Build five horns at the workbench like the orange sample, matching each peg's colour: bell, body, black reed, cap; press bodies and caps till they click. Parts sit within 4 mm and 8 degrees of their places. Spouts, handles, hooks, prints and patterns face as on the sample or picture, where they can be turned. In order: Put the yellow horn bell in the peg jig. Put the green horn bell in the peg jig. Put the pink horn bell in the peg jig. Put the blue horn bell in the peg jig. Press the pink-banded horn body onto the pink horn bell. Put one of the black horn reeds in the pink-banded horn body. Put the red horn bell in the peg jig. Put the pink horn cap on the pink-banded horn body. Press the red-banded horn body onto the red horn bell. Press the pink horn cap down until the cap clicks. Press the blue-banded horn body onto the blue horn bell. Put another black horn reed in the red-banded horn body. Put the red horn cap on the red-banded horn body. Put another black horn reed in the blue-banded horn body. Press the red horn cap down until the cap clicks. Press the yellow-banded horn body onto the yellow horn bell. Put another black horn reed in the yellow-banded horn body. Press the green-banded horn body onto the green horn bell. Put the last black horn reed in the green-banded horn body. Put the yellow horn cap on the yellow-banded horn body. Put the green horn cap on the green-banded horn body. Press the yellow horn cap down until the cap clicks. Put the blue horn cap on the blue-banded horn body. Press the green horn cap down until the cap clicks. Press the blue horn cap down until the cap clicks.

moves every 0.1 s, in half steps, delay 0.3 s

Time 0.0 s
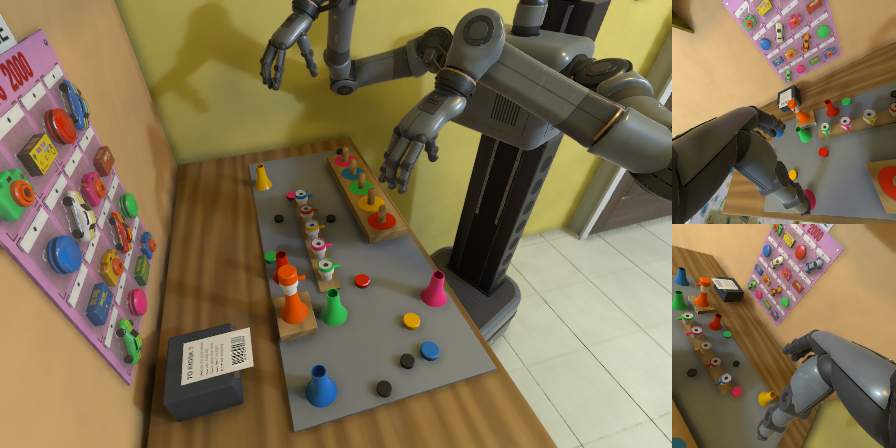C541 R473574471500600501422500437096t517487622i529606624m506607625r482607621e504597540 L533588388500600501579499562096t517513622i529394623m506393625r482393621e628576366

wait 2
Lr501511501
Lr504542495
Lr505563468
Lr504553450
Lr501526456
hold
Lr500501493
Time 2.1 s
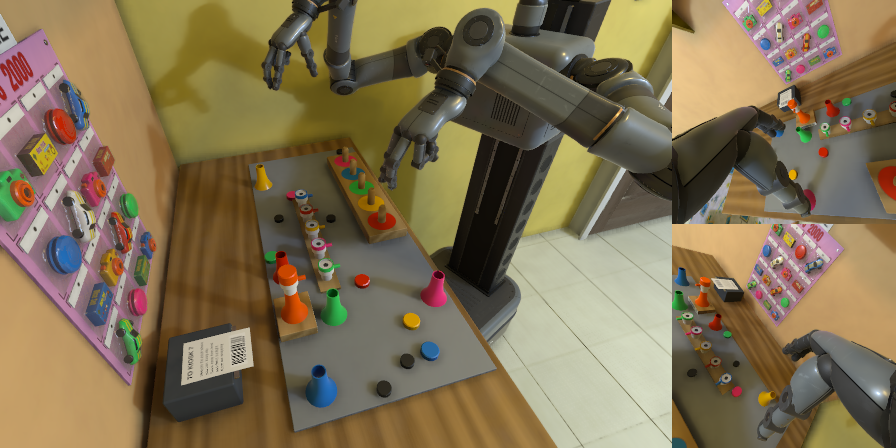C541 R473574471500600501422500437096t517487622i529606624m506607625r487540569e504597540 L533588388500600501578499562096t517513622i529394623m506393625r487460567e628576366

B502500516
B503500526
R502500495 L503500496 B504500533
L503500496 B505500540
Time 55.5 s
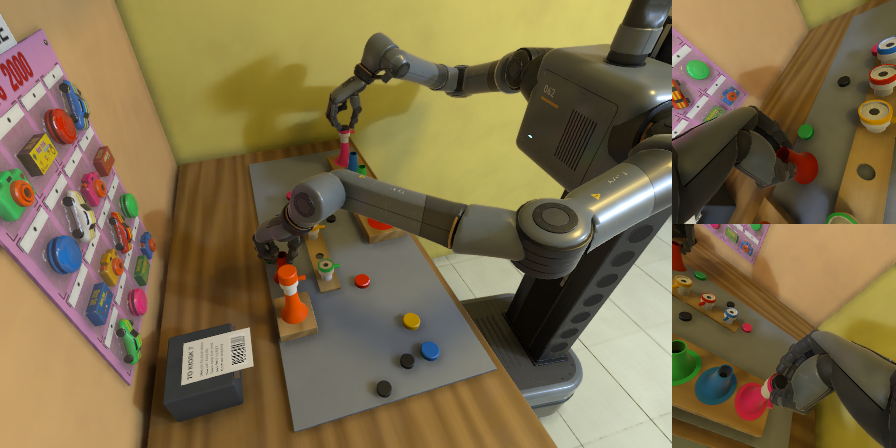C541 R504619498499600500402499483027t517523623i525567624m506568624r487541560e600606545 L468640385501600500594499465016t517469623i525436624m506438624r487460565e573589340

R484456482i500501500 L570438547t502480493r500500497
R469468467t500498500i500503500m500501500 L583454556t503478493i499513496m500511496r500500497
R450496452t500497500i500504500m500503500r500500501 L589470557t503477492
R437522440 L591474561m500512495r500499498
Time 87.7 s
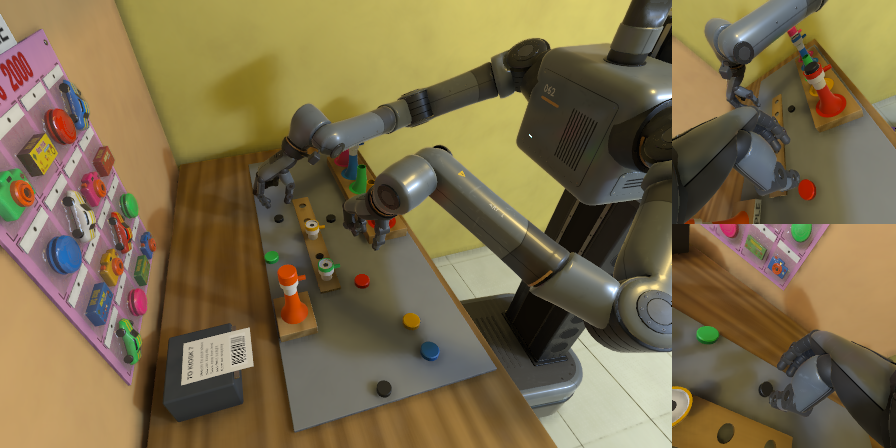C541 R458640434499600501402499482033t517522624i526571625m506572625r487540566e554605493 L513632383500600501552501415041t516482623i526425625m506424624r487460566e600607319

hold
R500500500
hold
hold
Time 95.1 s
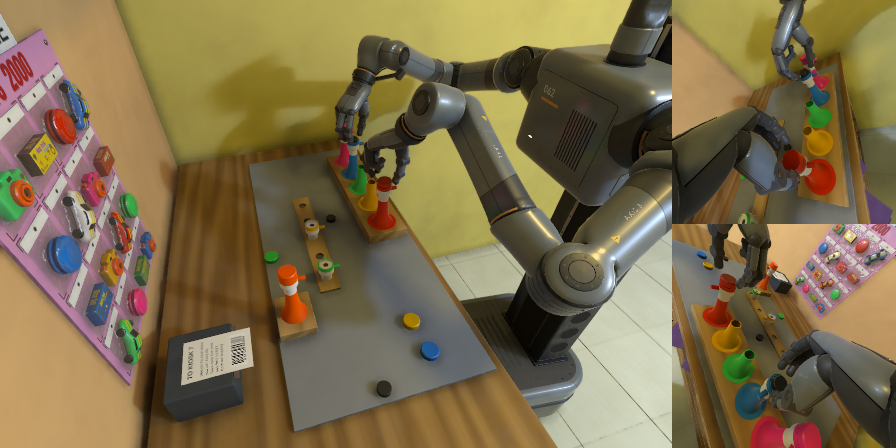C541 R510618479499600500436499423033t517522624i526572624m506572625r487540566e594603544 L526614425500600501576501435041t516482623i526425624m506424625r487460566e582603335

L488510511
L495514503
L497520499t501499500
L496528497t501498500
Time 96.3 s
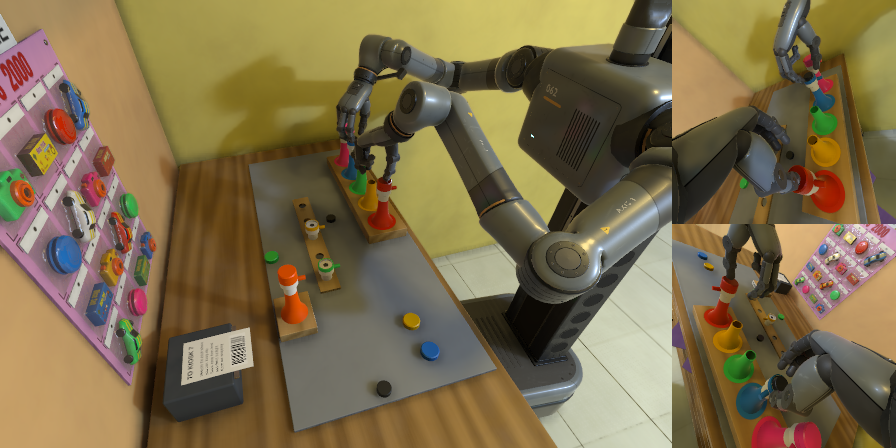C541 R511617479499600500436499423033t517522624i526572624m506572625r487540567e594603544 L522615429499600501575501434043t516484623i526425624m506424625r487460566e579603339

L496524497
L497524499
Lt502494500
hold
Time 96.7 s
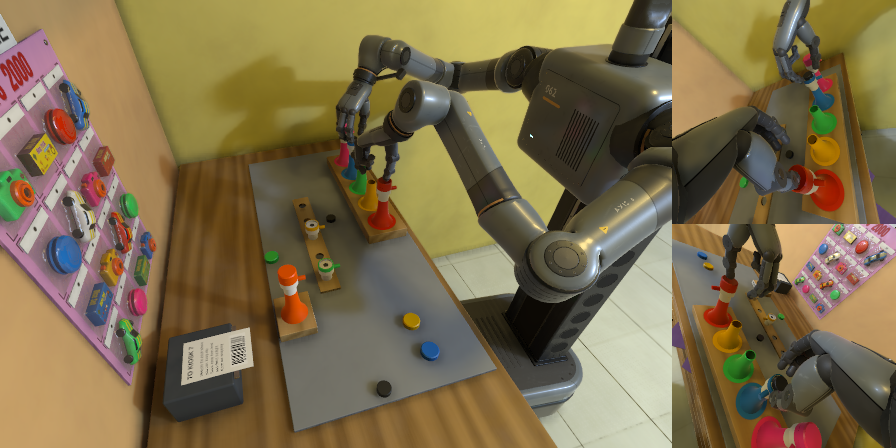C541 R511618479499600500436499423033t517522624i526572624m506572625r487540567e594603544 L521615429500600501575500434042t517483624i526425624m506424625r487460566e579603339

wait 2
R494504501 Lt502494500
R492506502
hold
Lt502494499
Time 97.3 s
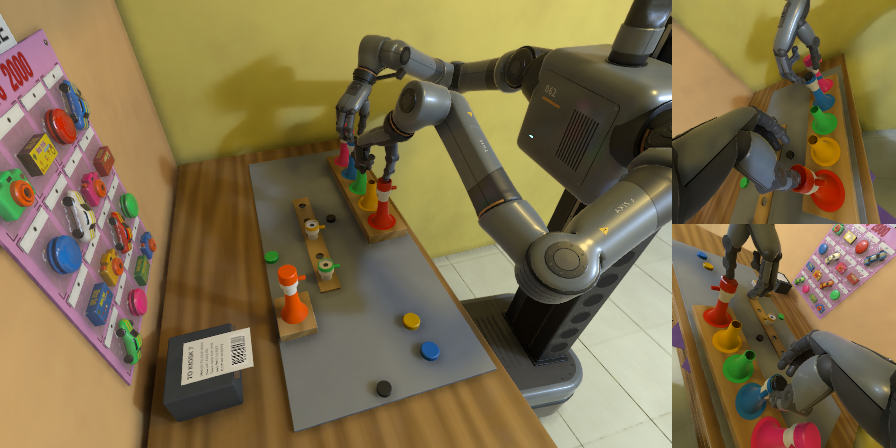C541 R511617479499600500436499423033t517522624i526572624m506572625r487540567e594603544 L521615429500600501575501434042t517483624i526425624m506424625r487460566e579603339

Lt502493499
hold
L497520499
L498510501
R496498500 L498500501
R496480500 L500492500
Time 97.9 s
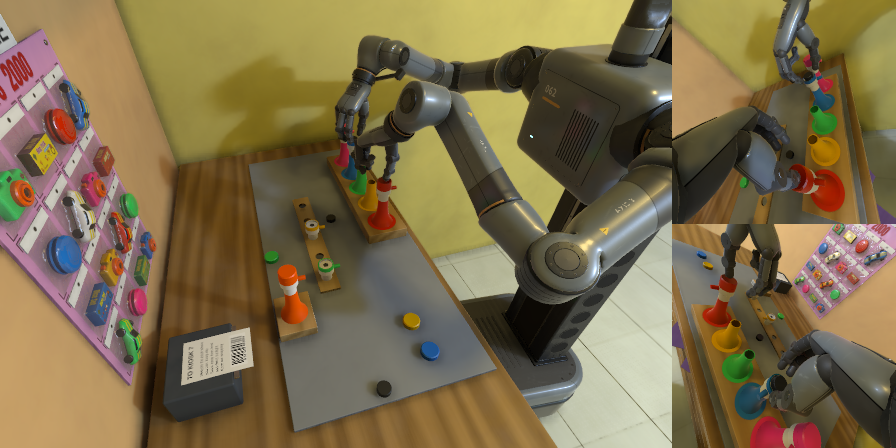C541 R510618479499600500436499423033t517522624i526572624m506572625r487540567e594603544 L522615428500600501575501434041t517482623i526425624m506424625r487460566e579603339

R495464496 L499486498t501498500
R490456485498498501500 L494474497t499503500
R482464474500494500500t500496500i500504500m500504500 L480470492501496502500t499505500
R472488460500492500500 L453486484500492500500t498505500
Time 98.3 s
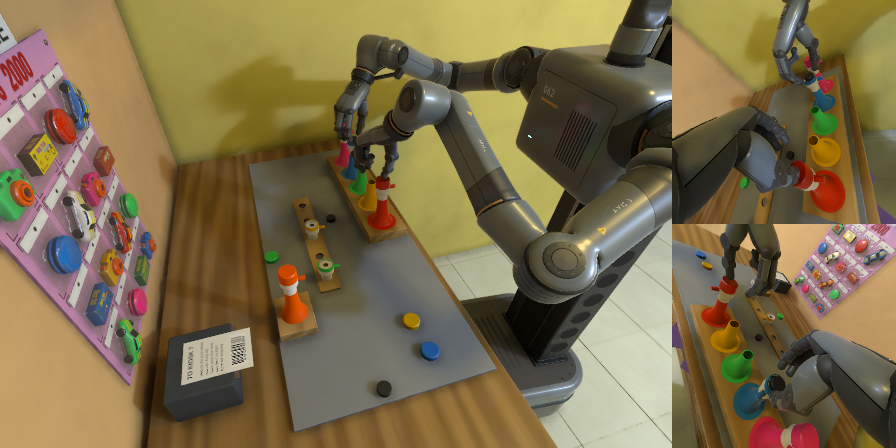C541 R509615479499600500436499423033t517522624i526572624m506572625r487540567e592601544 L521614429499600502575501434036t518476623i526425624m506424625r487460566e579602338

R470510452500492500500t500496500 L431508475499488498500i500499500
R480518458500494500500 L415528472499486498500t499502500
R491516471500494500500 L413540471500486500500e491494514
R499508485 L414548470498484501500
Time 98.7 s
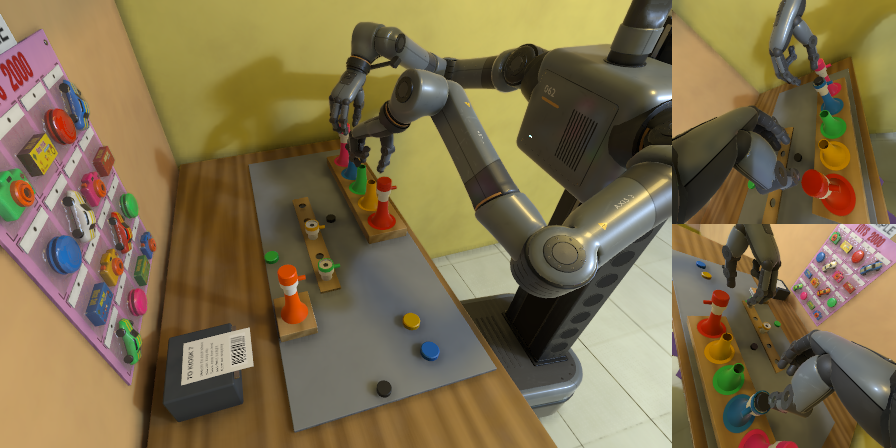C541 R505610473499600500439499421040t517519624i526576624m506575625r487540567e583599540 L514610426499600502578502437040t517481623i526425624m506424625r487460566e577599340

L418554473498484501500
L423558475500486500500
L434558478500490500500
L454550486498492501500
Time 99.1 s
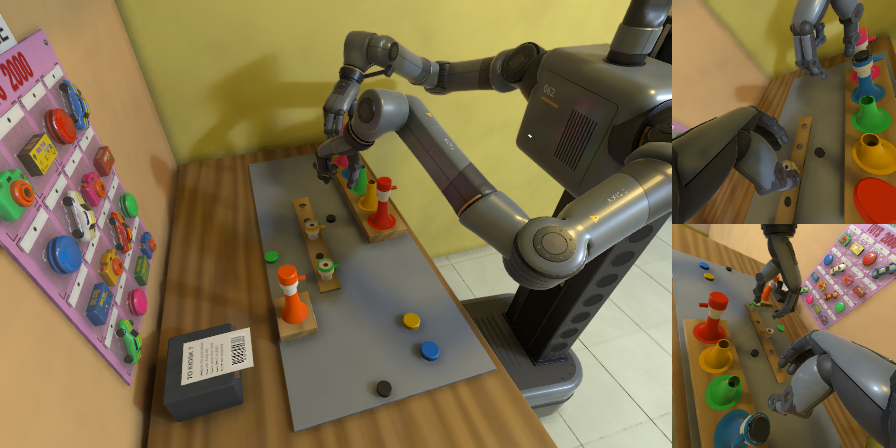C541 R503612467499600500442499419041t517518624i526576624m506576625r487540567e581600538 L496618420500600501585500447042t517482623i526424624m506424625r487460566e574599344

L476538492
L491520496
hold
hold
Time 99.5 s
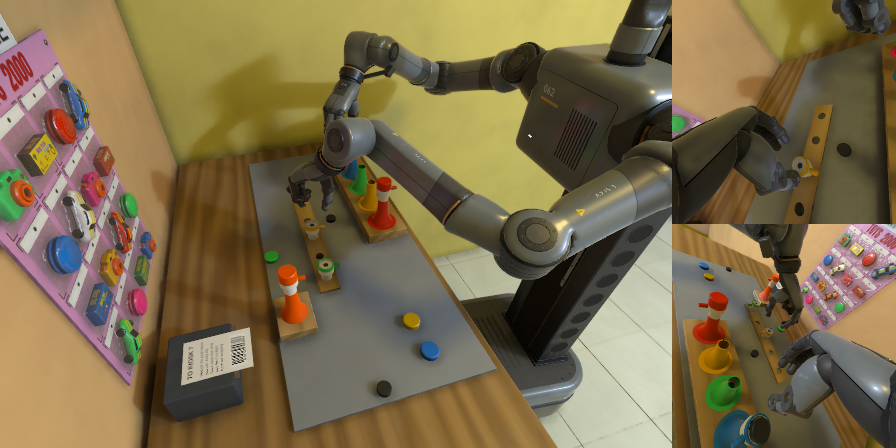C541 R503613467499600500442499419041t517518624i526576624m506576625r487540567e581600538 L483630416501600500588499453042t517482623i526424624m506424625r487460566e573600349

R500502500
hold
hold
hold
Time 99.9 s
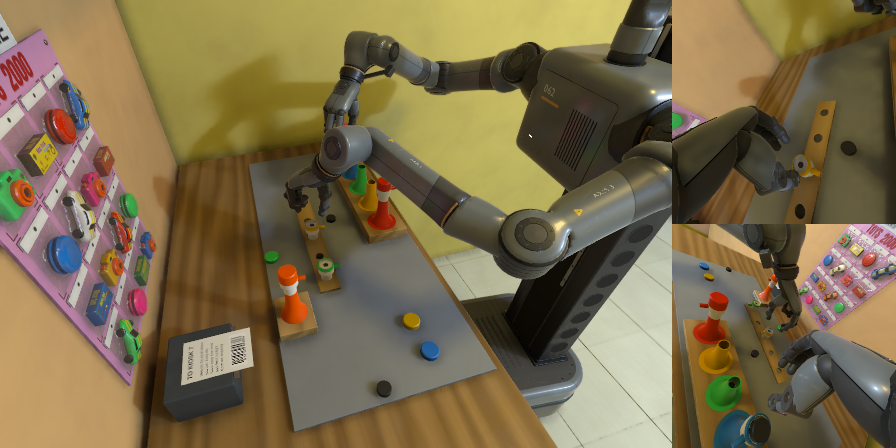C541 R503613467499600500442499419041t517518624i526576624m506576625r487540567e581600538 L483631416501600500588500453042t517482623i526424624m506424625r487460566e573600349

hold
hold
R504498500
R504496500
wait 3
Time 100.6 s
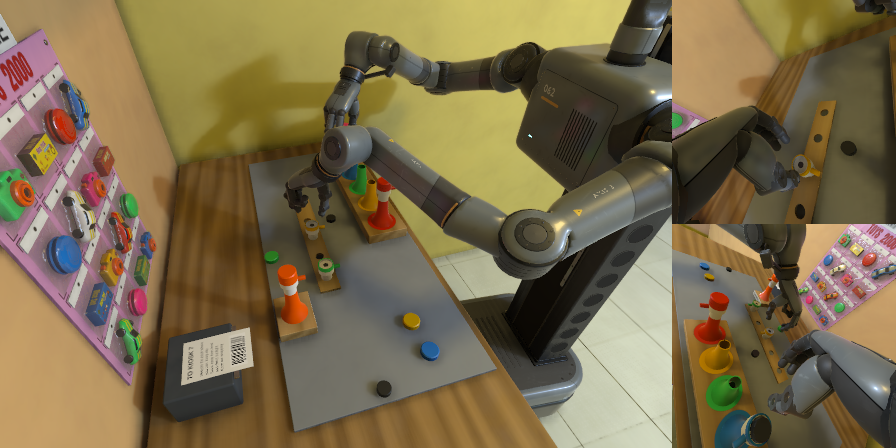C541 R504612467499600500442499419041t517518624i526576624m506576625r487540567e581600538 L483631416500600500588500453042t517482623i526424624m506424625r487460566e573600349

L500520500
L500540500502498499500
L500548500
L500542500
L500534500
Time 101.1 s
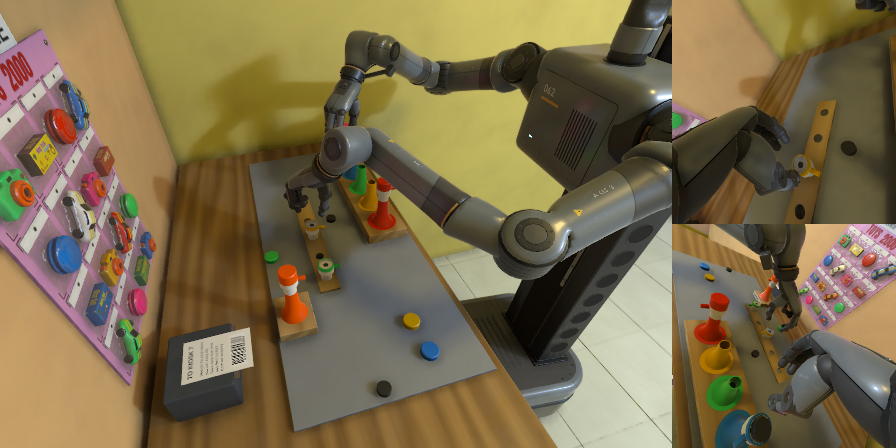C541 R504612467499600500442499419041t517518624i526576624m506576625r487540567e581600538 L483634416501600500588499453042t517482623i526424624m506424625r487460566e574602349

L500522500
L502512499
hold
hold
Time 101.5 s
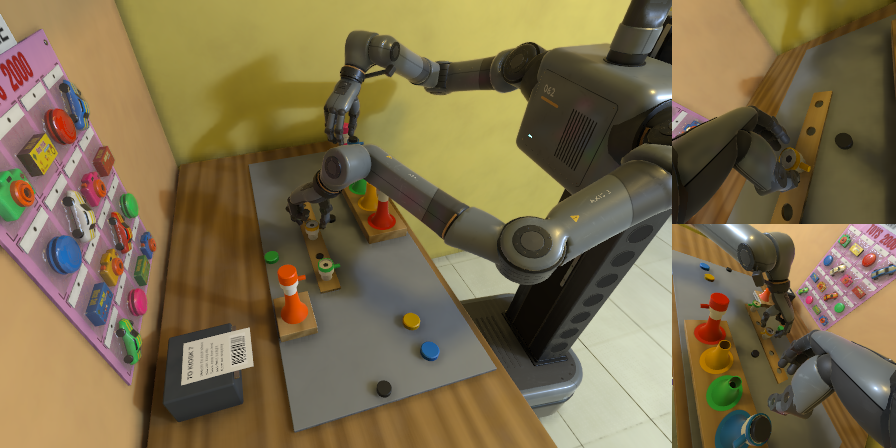C541 R504612467499600500442499419041t517518624i526576624m506576625r487540567e581600538 L482643416501600501589499454042t517482623i526424624m506424625r487460566e575605350

hold
R499500514 L500500500t500495500i500505500m500506500
R497500529 L500502500t500489500i499510500m500512500
R495500541 Lt500488500i499511500m500513500
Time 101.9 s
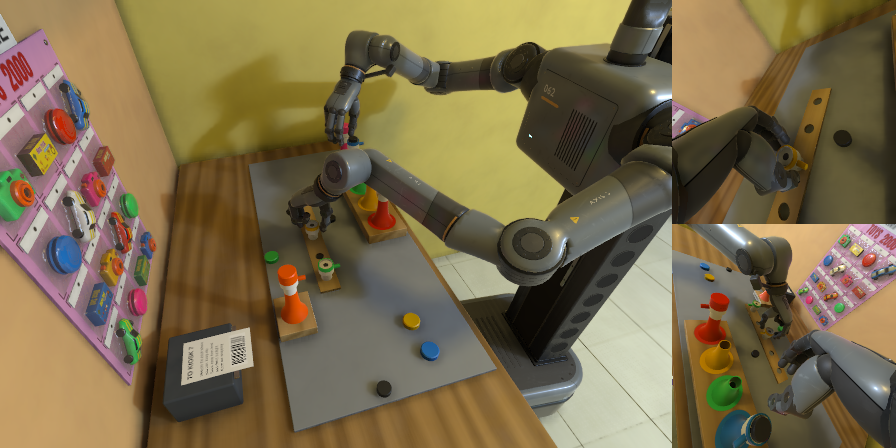C541 R504612467499600500442499419041t517518624i526576624m506576625r487540567e581600538 L483644416501600501589500454042t517482623i526424624m506424625r487460566e575606350

R491500548 Lt500490500i499510500m500506499
R493500542 Lt501494498i500502499m500503498
R496498531 L500498500t503477493i499508497m500510495r500500498
R499500514 L501478502t505463485i499516494m500517492r500500497
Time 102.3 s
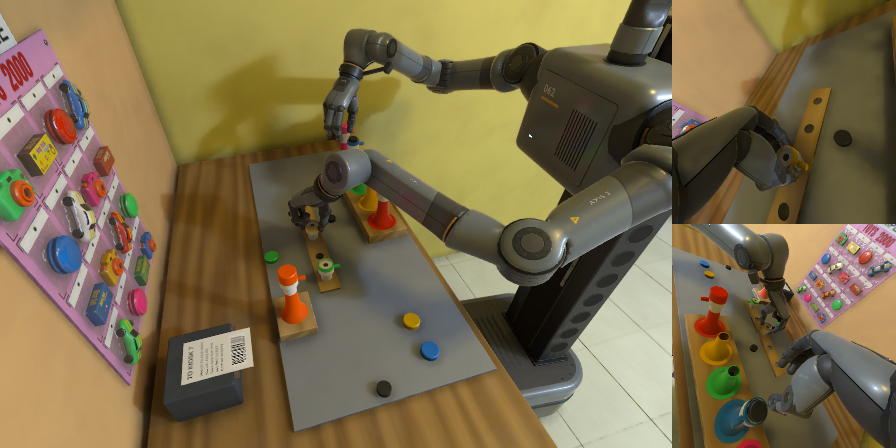C541 R502612475499600499442499419041t517518624i526576624m506576625r487540567e584599540 L483644416501600501589500454028t516477624i525432625m506433626r487460566e575606350

L504452503t505461483i499519493m500519491
R500498500 L516426510t505460483i498521493m500522491r500500497e492472489
L528412519500498500500t505461483r500500497e491468487
L544412531500496500500
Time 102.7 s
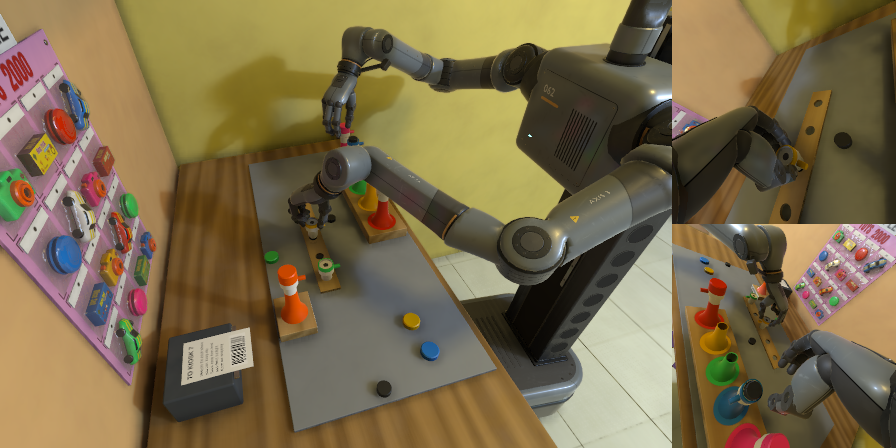C541 R502612479499600500442499419041t517518624i526576624m506576625r487540567e586599541 L483639416501600501589500454025t517474623i525432624m506433625r487460564e575604350

L557420540500494500500t506461482m500522490r500500497
L567432546500494500500
L572444550500496500500
L576452555500494500500r500499498
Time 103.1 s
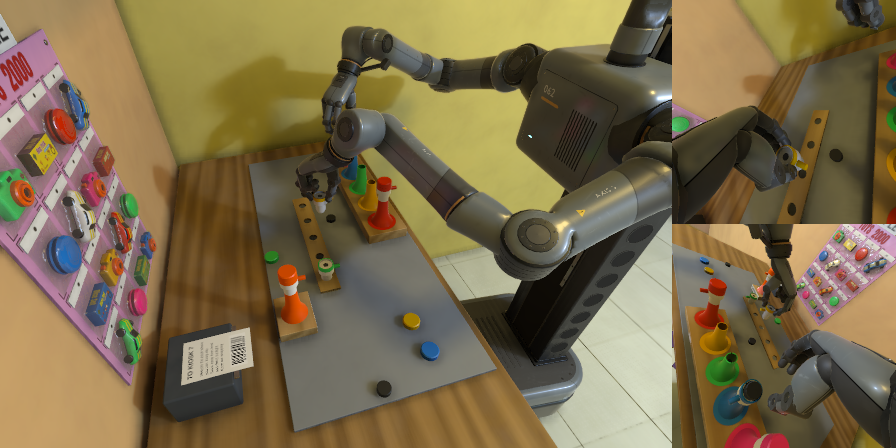C541 R502612480499600500442499419041t517518624i526576624m506576625r487540567e585599541 L492621422500600501590500456025t516474623i525432624m506433625r487460561e573599348

L580458557499494498500
L580470557499494498500
L574482554499494498500i498521493r500499499
L554500539
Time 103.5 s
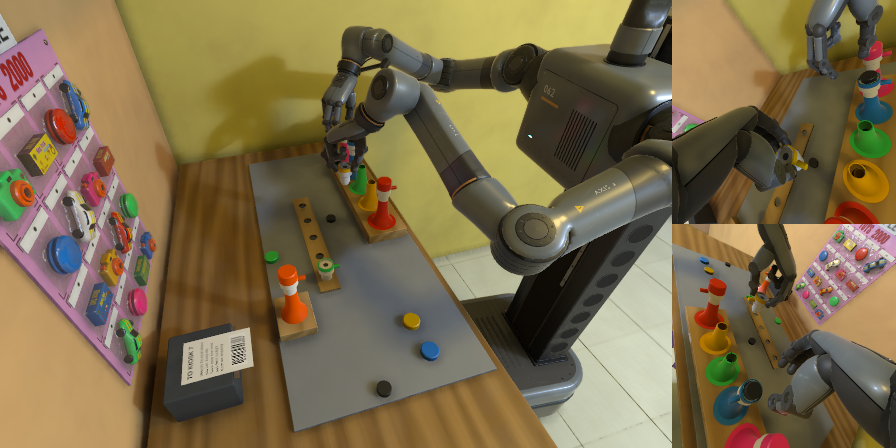C541 R502612479499600500442499419041t517518624i526576624m506576625r487540567e585599541 L508610434500600501592500460025t516474623i525432624m506433625r487459558e572598350

L533516523
L515516510502500499500
hold
hold
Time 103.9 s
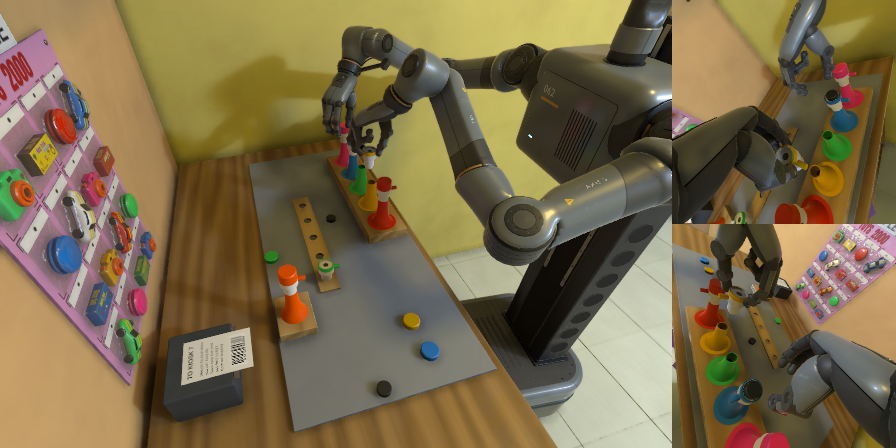C541 R502612480499600500442499419041t517518624i526576624m506576625r487540567e585599541 L520609443500600500593500463025t516474623i525432624m506433625r487458557e571599354

hold
hold
L501520497499500498500
L501540497498498496500e505508493
L500544500
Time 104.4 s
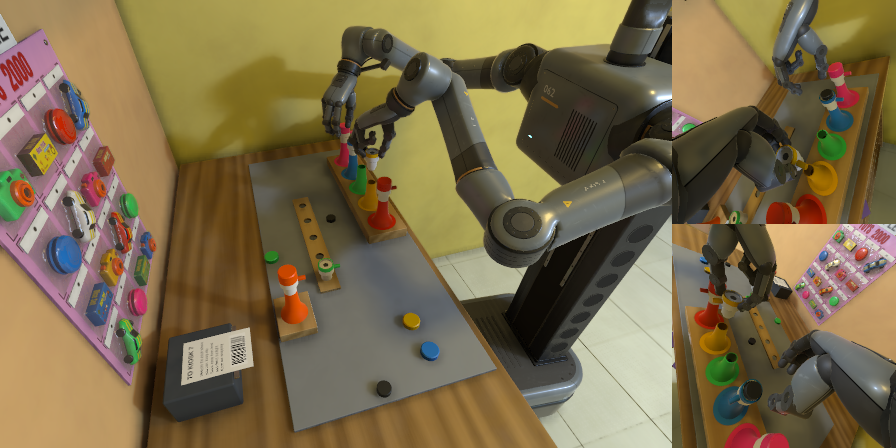C541 R502612480499600500442499419041t517518624i526576624m506576625r487540567e585599541 L521610443501600501593500463025t516474623i525432624m506433625r487458557e571600354

L500536500
L502528499
L502520499
hold
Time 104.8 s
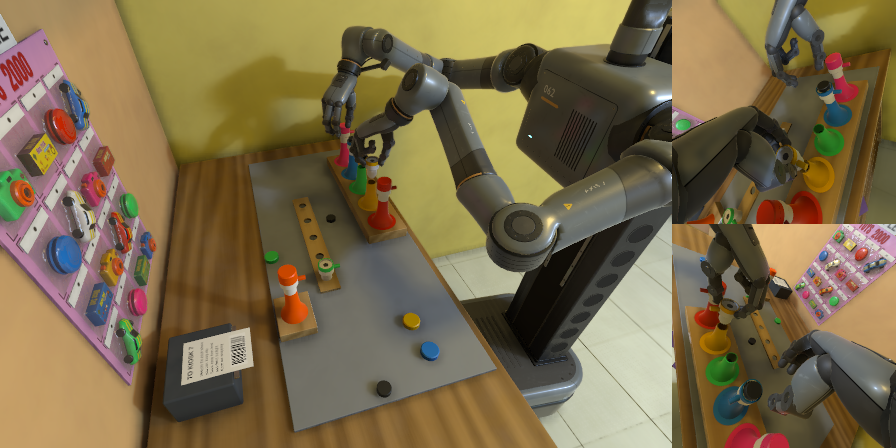C541 R502612480499600500442499419041t517518624i526576624m506576625r487540567e585599541 L521617443502600500593498464025t516474623i525432624m506433625r487458557e573602353

hold
hold
L500504500
L498512501
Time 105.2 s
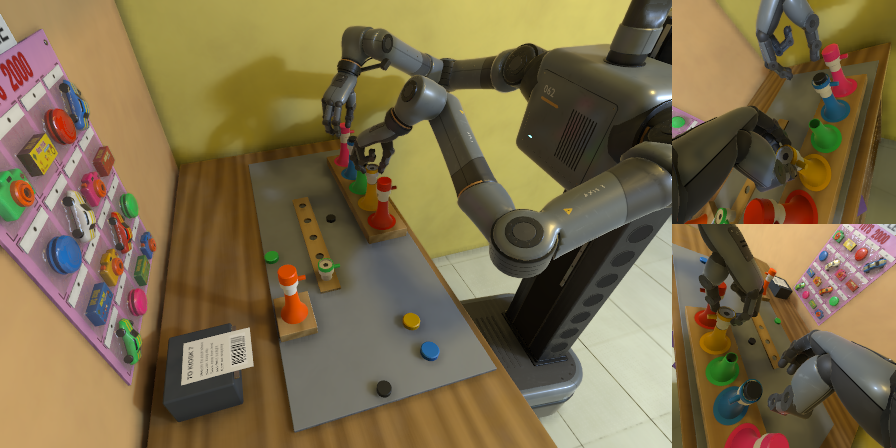C541 R502612480499600500442499419041t517518624i526576624m506576625r487540567e585599541 L521621443502600500593498464025t516474623i525432624m506433625r487458557e573604353

L497518499
L497524499
L496534500
L495540498
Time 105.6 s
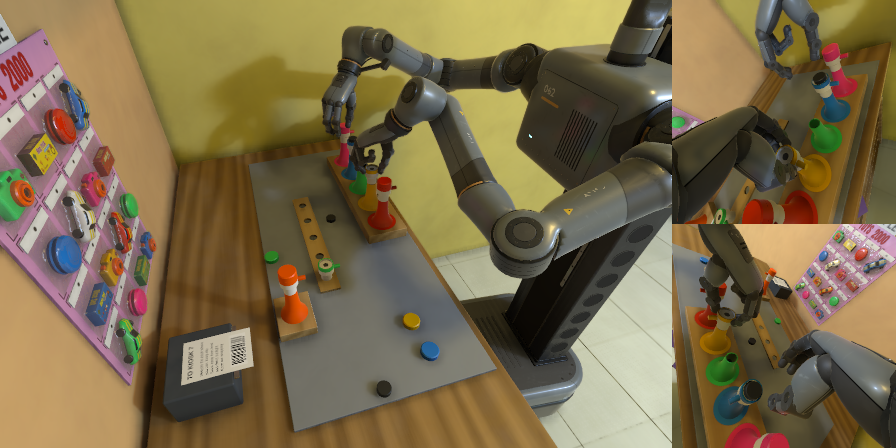C541 R502612479499600500442499419041t517518624i526576624m506576625r487540567e585599541 L521622443501600501593499464025t516474623i525432624m506433625r487458557e574604353

R494504501500500500500 L495544498
L493546499
hold
L495542498
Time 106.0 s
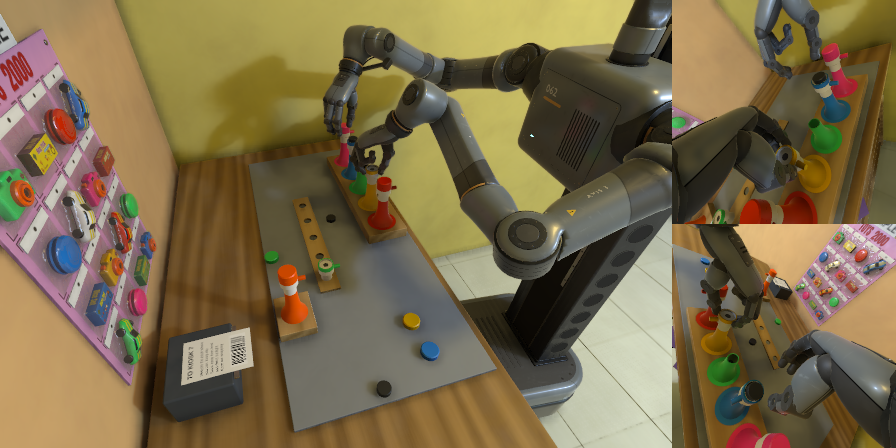C541 R503611479499600500442499419041t517518624i526576624m506576625r487540567e585599541 L521622443500600501593500464025t516474623i525433624m506434624r487458557e574605353

L496532497
L496520497
L497520499
L497520499
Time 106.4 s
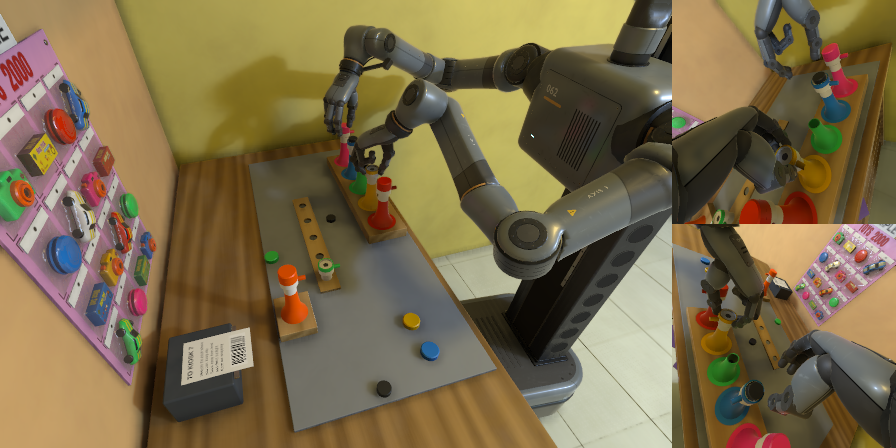C541 R502612479499600500442499419041t517518624i526576624m506576625r487540567e586599541 L521622443501600501593500464025t516475622i525433624m506434624r487458557e574605353

hold
hold
L499512498t504469489i499515496m500516494
L502504499t501489498i500505499m500506499
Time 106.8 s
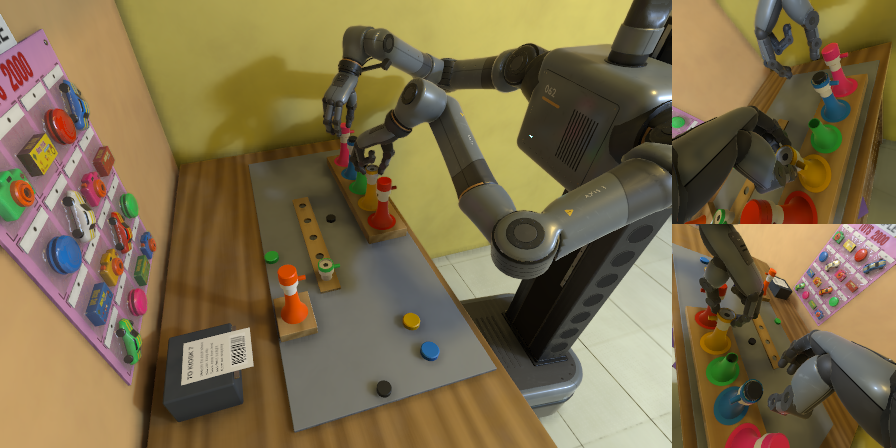C541 R502612479499600500442499419041t517518624i526576624m506576625r487540567e585599541 L521622443501600501593499464025t516475623i525433624m506434624r487458557e574604353

L500502500t500501500i500499500m500500499
Lt500501500m500499500
Lt500501500i500498500m500498500
L502502499t500501500i500498500m500498500
Lt500505500i501494500m500494500r500501501
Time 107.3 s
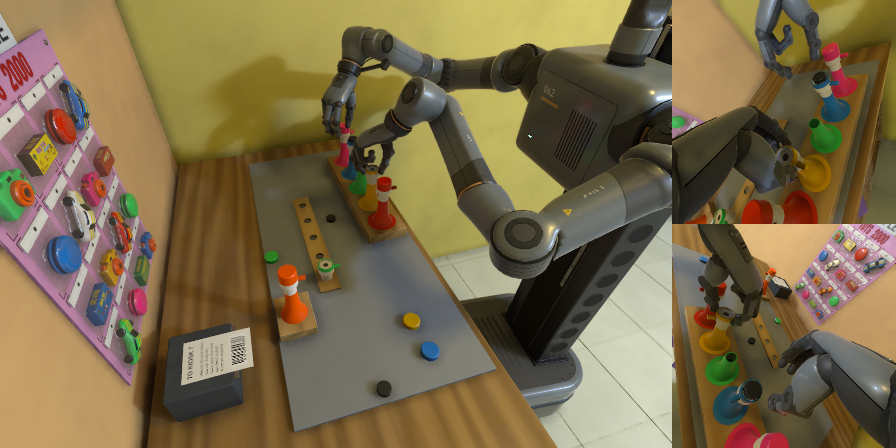C541 R501612480499600500442499419041t517518624i526576624m506576625r487540567e585599541 L521622443502600500593498464028t516477623i525432624m506433625r487458557e573604353

Lt501506500i501492500m500491500r500501505
Li501494500m500493500
L500494500t501502501i500498500m500497500r500501506
L500472500i500501500r500501505
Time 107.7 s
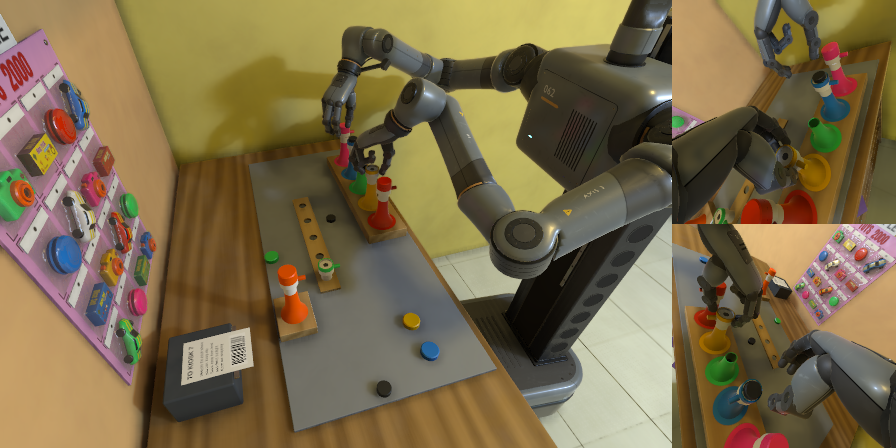C541 R502612480499600500442499419041t517518624i526576624m506576625r487540567e585599541 L521622443502600500593498464038t516481623i526426625m506427625r487459558e574604353

R500500496 L500450496m500501500r500501504
R499502476 L499438480
R495502453500498500500 L494440458t500496500i500502500m500503500r500500501
R493504422500494500500 L490464426t500496499m500502499
